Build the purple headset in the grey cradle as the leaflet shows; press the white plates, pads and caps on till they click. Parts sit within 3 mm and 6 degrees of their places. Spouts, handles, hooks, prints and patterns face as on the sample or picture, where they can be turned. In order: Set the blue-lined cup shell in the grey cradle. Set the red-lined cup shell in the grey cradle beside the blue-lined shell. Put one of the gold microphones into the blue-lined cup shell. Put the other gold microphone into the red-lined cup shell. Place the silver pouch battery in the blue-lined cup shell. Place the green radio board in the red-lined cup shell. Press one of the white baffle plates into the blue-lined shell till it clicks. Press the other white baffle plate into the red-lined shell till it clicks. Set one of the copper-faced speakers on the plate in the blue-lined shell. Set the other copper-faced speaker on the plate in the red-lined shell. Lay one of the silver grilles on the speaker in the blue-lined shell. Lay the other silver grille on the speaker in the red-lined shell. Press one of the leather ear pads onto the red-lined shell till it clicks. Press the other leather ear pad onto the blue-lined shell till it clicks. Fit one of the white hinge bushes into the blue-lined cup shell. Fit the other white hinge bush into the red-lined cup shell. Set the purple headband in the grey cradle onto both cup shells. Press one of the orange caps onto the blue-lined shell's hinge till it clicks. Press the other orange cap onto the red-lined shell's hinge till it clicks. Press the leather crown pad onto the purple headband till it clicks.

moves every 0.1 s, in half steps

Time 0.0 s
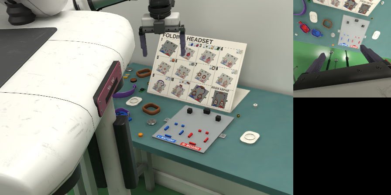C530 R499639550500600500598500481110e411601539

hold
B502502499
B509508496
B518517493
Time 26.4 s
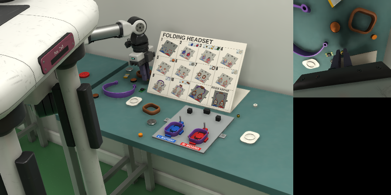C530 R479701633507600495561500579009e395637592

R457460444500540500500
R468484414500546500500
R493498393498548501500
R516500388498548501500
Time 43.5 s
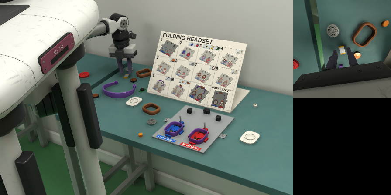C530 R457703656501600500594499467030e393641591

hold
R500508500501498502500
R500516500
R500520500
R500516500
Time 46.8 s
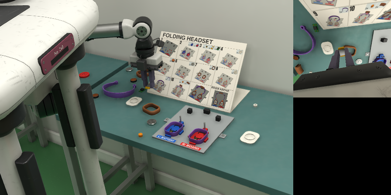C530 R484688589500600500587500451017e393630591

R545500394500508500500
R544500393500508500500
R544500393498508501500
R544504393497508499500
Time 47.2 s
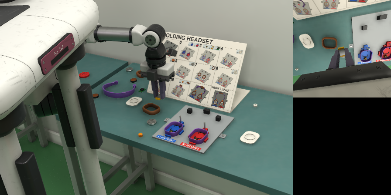C530 R493688566499600500584501446017e407629593

R543508395499508498500
R539522403500506500500
R535536415500506500500e579520499
R524546441498506501500
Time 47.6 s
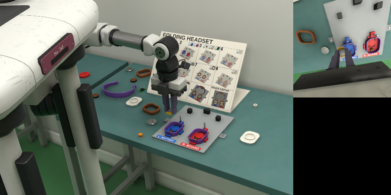C530 R501692546499600500582501442017e424630593

R513546467
R504532488
R501518497
hold
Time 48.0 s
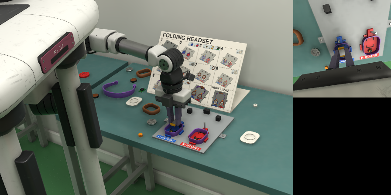C530 R503699542499600500581500441017e428634593

hold
hold
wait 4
R500502500
R499504498
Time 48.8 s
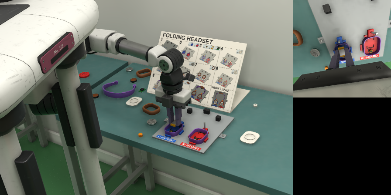C530 R503700542499600500581500441017e428634593

R499508498
R499510498
R500512500
R500512500
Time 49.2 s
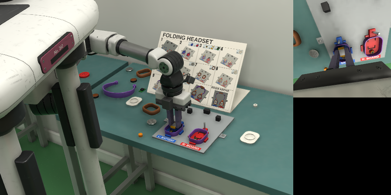C530 R503702542499600500581500441017e428635593

R500512500
R500512500
R500510500
hold
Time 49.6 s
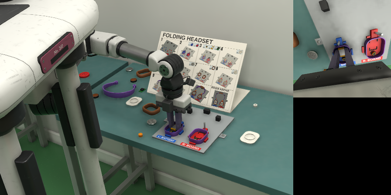C530 R503704542499600500581500441017e428636593

hold
R500502500500500500510
R500502500500500500504
hold
hold
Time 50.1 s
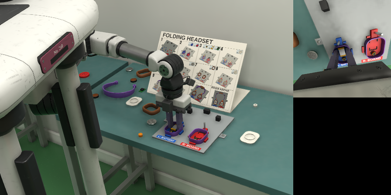C530 R503704542499600500581500441021e428636593

hold
hold
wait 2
R500484500
R499466503
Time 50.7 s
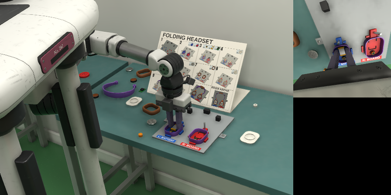C530 R503702542499600500581500441021e428635593

R492444518
R486434540
R474444570
R465466591500502500500
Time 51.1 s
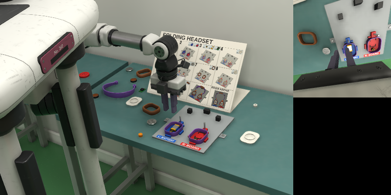C530 R499690552499600500581500441021e420630593

R459484604
R459492609
R459498609
R459500609
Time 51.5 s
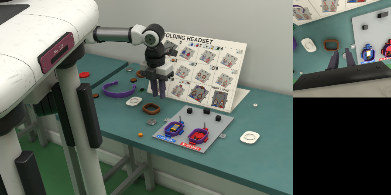C530 R490689574500600499580500440021e403630593

R457502609502500499500
R457502609
R459500609
R461500608
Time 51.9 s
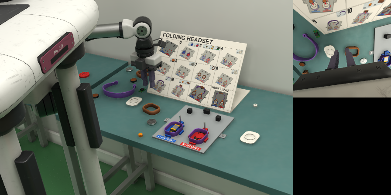C530 R482689597500600500580500440021e392631590

R463500607
R464506606
R473530590500502500500
R481554567
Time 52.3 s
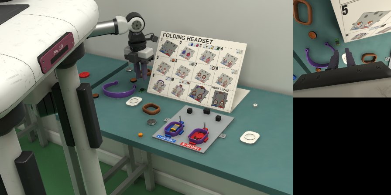C530 R475693617500600499580499439021e389633590

R491562538e503540503
R498552516502500499500
R501534504
R500516500
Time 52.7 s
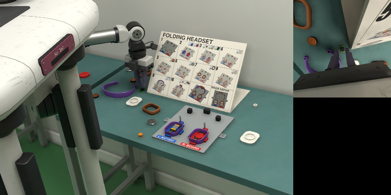C530 R474702621500600500580500439021e389640590

hold
hold
R500500500
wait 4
R500510500
R500518500500498500500
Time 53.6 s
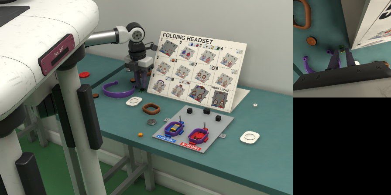C530 R474703621500600500580500439021e389640590

R500520500
R501516502
R501510502
hold
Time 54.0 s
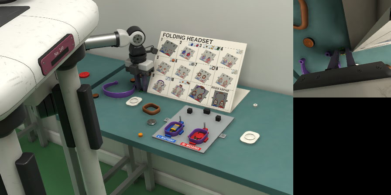C530 R474706621500600500580500440021e389642590

hold
R499500498500500500488
hold
hold
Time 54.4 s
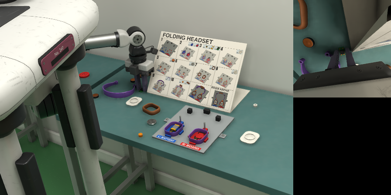C530 R474707621500600500580500440021e389642590

hold
hold
hold
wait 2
R500484500
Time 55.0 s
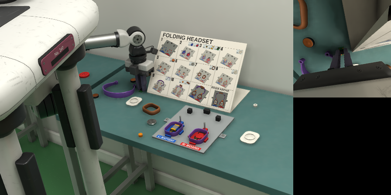C530 R474707621500600500580500440012e389642590

R501466497
R506442489
R514428475
R528430450
